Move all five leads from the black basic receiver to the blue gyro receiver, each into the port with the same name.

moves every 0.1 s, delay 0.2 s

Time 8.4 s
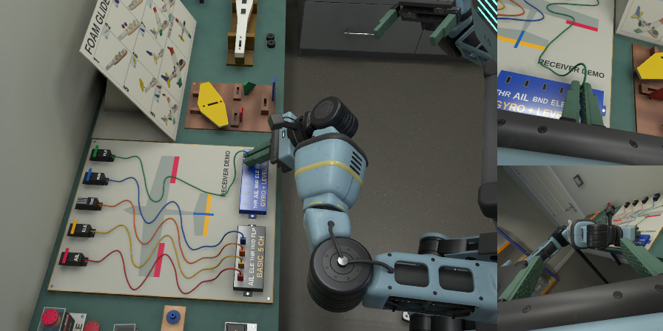C554 R575661441438510422430539560110e639719514 L499717409424565504505501600004e536684330

hold
L501500500
L506495499
L512490498
L513489491e499490492
L510491481e498484482
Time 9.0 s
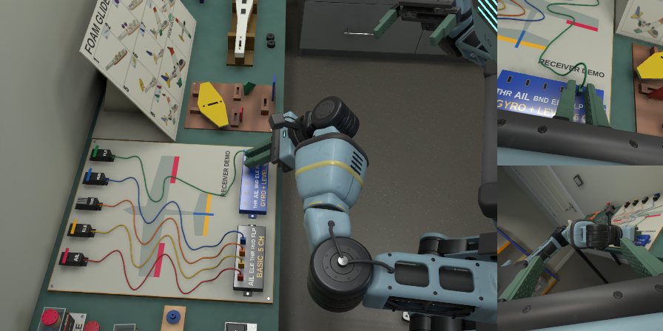C554 R575661441438510422430539560110e639719514 L501716409424565504506500600014e536683330

L505495467e499482469
L501498455
L499499449500500501500
L498501447
L497500448
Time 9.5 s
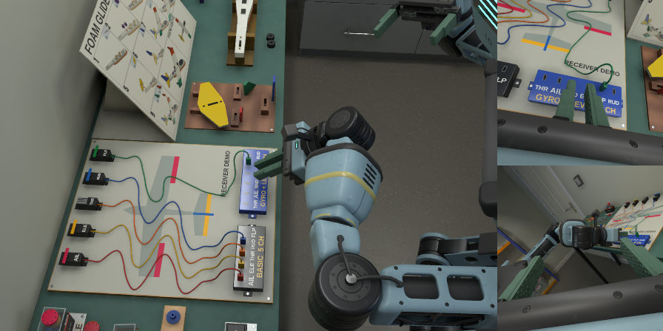C554 R575661441438510422430539560110e640719514 L504712396424564504505500600014e536677317

L498500450e514497450
L498500457500499500500
L497500465
L496503477
L495504486
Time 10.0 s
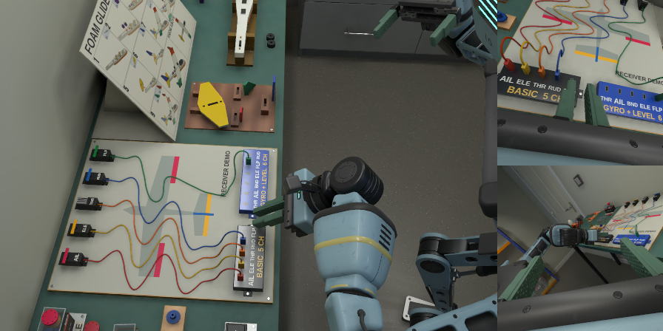C554 R575661441438510422430539560110e640719514 L503712367423564504505500600014e544678286

L496503494
hold
hold
hold
L494505500499500500500
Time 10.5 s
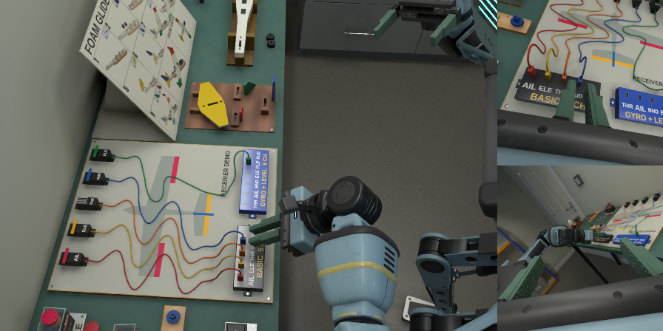C554 R575661441438510422430539560110e640719514 L502714361423564504505500600014e545678282

L488509500
L487510500
L490507501
L495504501
hold
